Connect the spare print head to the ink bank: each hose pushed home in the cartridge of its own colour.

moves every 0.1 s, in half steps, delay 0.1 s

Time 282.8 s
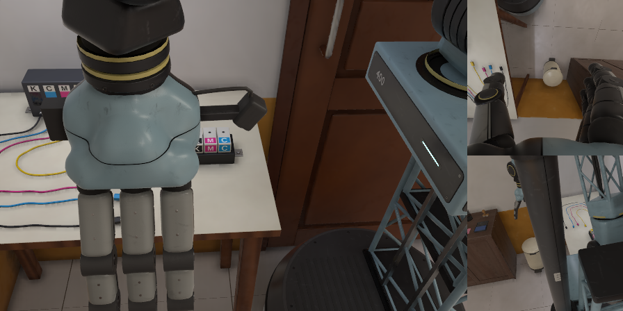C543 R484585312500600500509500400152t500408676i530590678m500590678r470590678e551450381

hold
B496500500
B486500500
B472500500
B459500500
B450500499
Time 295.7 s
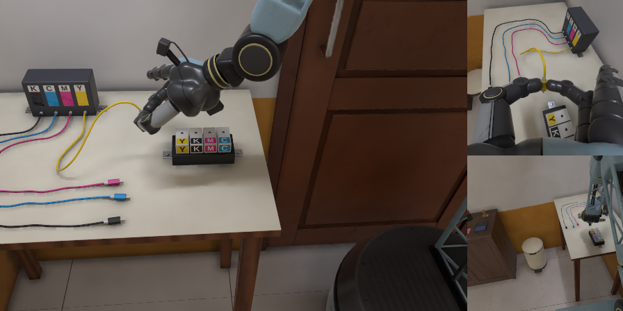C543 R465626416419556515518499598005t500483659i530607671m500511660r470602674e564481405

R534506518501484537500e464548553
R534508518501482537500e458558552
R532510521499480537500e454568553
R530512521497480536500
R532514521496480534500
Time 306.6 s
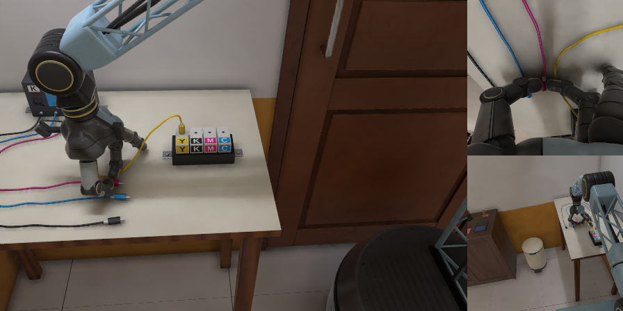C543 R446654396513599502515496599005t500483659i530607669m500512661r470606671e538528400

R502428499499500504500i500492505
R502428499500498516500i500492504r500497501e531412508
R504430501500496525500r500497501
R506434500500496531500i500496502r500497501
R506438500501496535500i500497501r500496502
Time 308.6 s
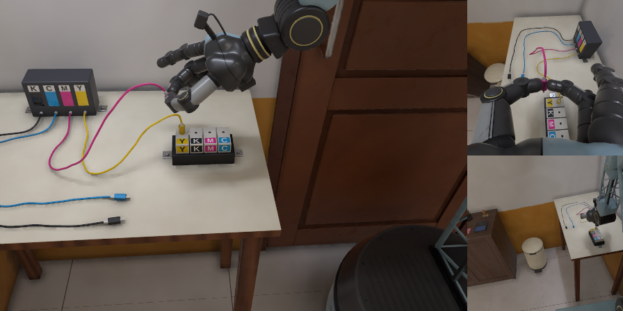C543 R479615416414552496498504600005t500484659i530594676m500512661r470595676e574471411

R550516532499496537500
R547522531499496537500
R545528532497496538500
R538538525499496535500e423614563
R523548519498496532500e432622580
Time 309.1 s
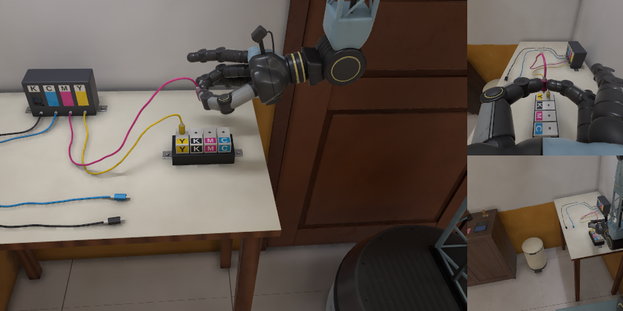C543 R493619423403522493493502600004t500484659i530594676m500512661r470595676e557491424

R516554514499496527500e442624571
R509558510499498519500
R502562501499498511500
R498552499
R498540501
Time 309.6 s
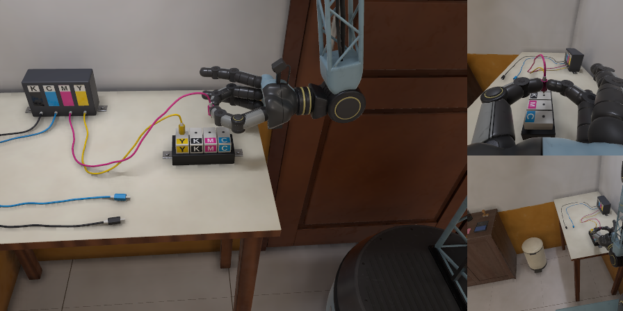C543 R496633425401506490490501600005t500484659i530594676m500512661r470595676e546516435

R500520500
R500508500
hold
hold
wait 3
R498502501501500504500
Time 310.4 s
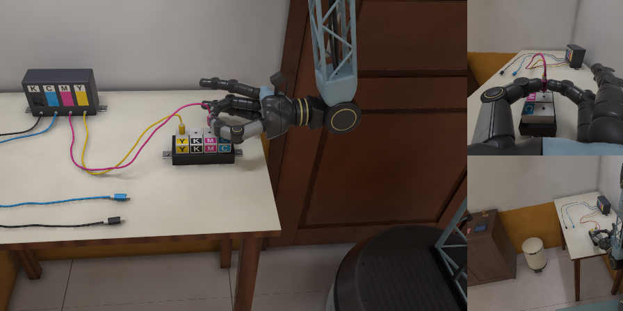C543 R496637426401505490490501600005t500484659i530594676m500512661r470595676e545519435

R498506501505500511500
R498510499505500511500
R499512498
R500510500
R500510500
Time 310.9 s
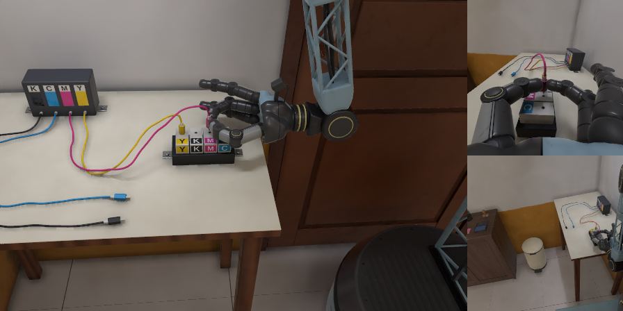C543 R495638426400500490490498600005t500484659i530594676m500512661r470595676e543525436

R500510500
R500508500
R500508500
R500510500
R500512500
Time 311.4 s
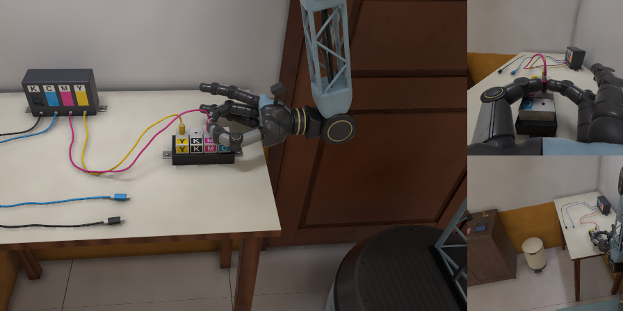C543 R495641426400499490490498600005t500484659i530594676m500512661r470595676e542528436

R500512500
R500514500
R500514500
R500512500
R500512500500500500500
